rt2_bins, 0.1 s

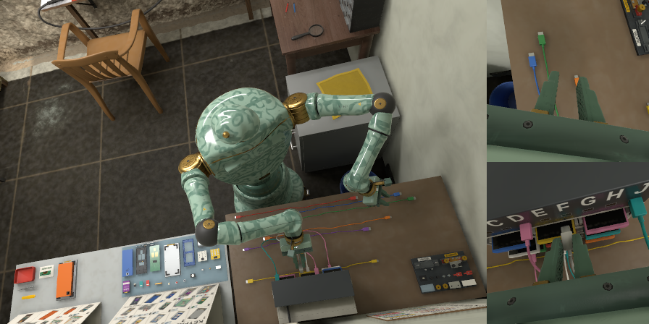R 587 -74 196, 60 -23 -77, -36 -93 0, 14. L 540 360 131, 45 46 -76, 72 -69 1, 25. Base. Camera 727 -106 1577, -41 3 -91, 48 86 -18

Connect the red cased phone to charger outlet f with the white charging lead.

0 128 128 128 128 128 128 255 126 145 119 128 128 142 197 128 128 128
